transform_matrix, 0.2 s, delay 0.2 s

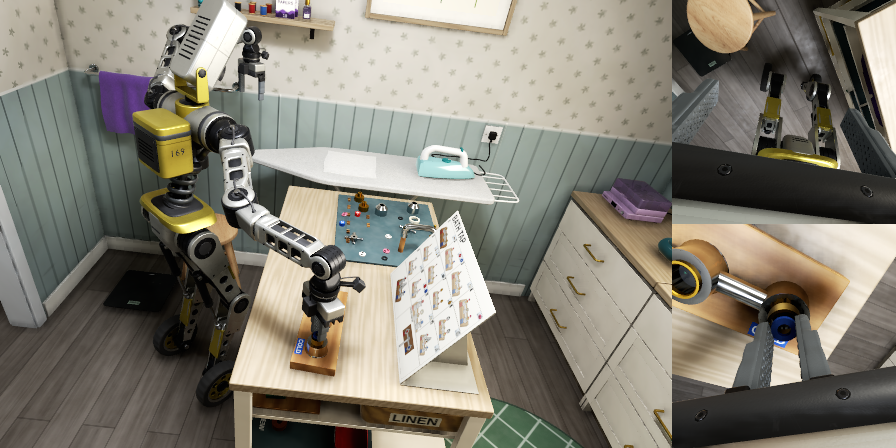R -102 -756 92, 0 0 -100, -26 -97 0, 21. L 378 143 358, 0 0 -100, 0 -100 0, 110. Base. Camera -656 -1219 852, 65 54 -53, 68 -72 11
right matrix: 0.966 -0.257 -0.004 -0.102 -0.257 -0.966 0.002 -0.756 -0.004 -0.001 -1.000 0.092; gripper: 0.021
left matrix: 1.000 0.000 0.001 0.378 0.000 -1.000 0.000 0.143 0.001 0.000 -1.000 0.358; gripper: 0.110
base: 0.000 0.000 0.000

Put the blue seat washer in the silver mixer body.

right matrix: 0.964 -0.266 -0.004 -0.103 -0.266 -0.964 0.002 -0.756 -0.004 -0.001 -1.000 0.088; gripper: 0.036
left matrix: 1.000 0.000 0.000 0.378 0.000 -1.000 0.000 0.143 0.000 0.000 -1.000 0.358
